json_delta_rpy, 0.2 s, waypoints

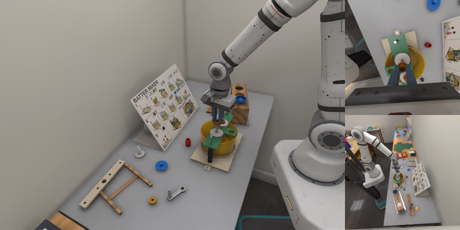R 370 -182 190, 0 0 -100, 83 -56 0, 16. Base. Camera 469 514 741, 9 -80 -60, -100 -7 -7

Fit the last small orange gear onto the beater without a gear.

{"arm": {"position": {"x": 0.0, "y": -0.1, "z": -1.1}, "rotation": {"roll": 0.0, "pitch": 0.0, "yaw": -0.3}, "grip": 0.00}, "base": {"forward": 0.1, "left": 0.0, "turn_left": 0.0}}
